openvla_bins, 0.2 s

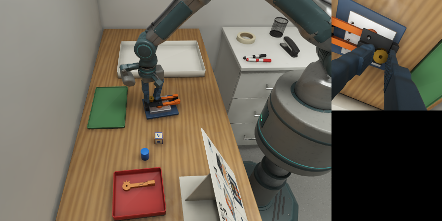R -72 -50 968, -3 69 72, -94 23 -26, 23. Base. Camera 736, 3 -69 -73

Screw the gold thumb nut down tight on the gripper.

129 125 131 125 192 196 40 128 128 128
